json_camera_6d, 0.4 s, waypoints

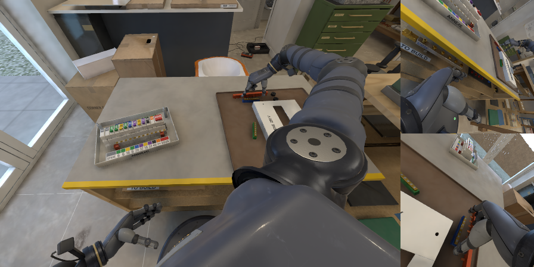R 274 -202 768, 1 61 79, -100 4 -2, 67, tips 15 -10 124, 15 101 125, 7 44 74, -10 40 66, -21 40 59. L -133 272 448, 98 3 20, 16 46 -87, 96, tips 15 12 123, 21 -106 124, 4 -106 125, -13 -107 122, -28 -104 102. Base. Head -43 53. Camera 544, 0 -61 -80
{"right": {"position": [0.274, -0.202, 0.768], "rotation": [0.047, 0.788, -0.614, -0.999, 0.042, -0.023], "gripper": 0.067, "thumb": [0.015, -0.010, 0.124], "index": [0.015, 0.101, 0.125], "middle": [0.007, 0.044, 0.074], "ring": [-0.010, 0.040, 0.066], "little": [-0.021, 0.040, 0.059]}, "left": {"position": [-0.133, 0.272, 0.448], "rotation": [0.120, -0.889, -0.442, 0.162, 0.456, -0.875], "gripper": 0.096, "thumb": [0.015, 0.012, 0.123], "index": [0.021, -0.106, 0.124], "middle": [0.004, -0.106, 0.125], "ring": [-0.013, -0.107, 0.122], "little": [-0.028, -0.104, 0.102]}, "base": [0.000, 0.000, 0.000], "head": [-0.748, 0.919]}

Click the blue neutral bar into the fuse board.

{"right": {"position": [0.275, -0.188, 0.787], "rotation": [0.046, 0.787, -0.615, -0.999, 0.041, -0.022], "gripper": 0.067, "thumb": [0.015, -0.009, 0.124], "index": [0.015, 0.103, 0.125], "middle": [0.007, 0.044, 0.074], "ring": [-0.010, 0.040, 0.066], "little": [-0.021, 0.040, 0.060]}, "left": {"position": [-0.133, 0.272, 0.448], "rotation": [0.120, -0.889, -0.442, 0.162, 0.457, -0.875], "gripper": 0.096, "thumb": [0.015, 0.012, 0.123], "index": [0.021, -0.106, 0.124], "middle": [0.004, -0.106, 0.125], "ring": [-0.013, -0.107, 0.122], "little": [-0.028, -0.104, 0.102]}, "base": [0.000, 0.000, 0.000], "head": [-0.747, 0.919]}
